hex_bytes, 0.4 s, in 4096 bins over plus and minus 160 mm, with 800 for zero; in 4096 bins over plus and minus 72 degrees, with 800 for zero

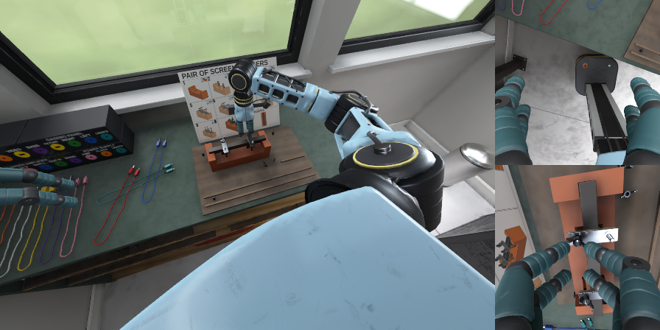R -12 484 457, 0 100 1, 19 0 -98, 14, tips 19 -15 131, 19 15 131, -19 15 131, -19 -15 131. L -342 250 62, 0 100 0, 81 0 59, 112, tips 19 66 131, 19 -66 131, -19 -66 131, -19 66 131. Base. Head -36 58. Camera 630, 0 85 52, 100 0 0

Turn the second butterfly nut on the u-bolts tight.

802837864801803678E0A800800800800800800800800800800800800800800800800800800000800800800800800800800800800800800800800800800800800
